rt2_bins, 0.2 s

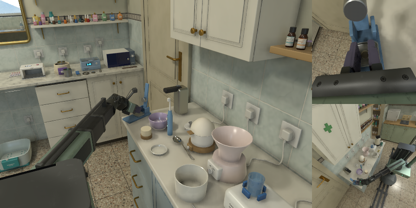R 625 -486 51, 29 -78 -55, -94 -35 0, 18. Base. Camera -561 -117 652, 84 -35 -42, -39 -92 -3

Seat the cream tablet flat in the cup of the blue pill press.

0 128 126 123 136 131 128 212 128 128 128
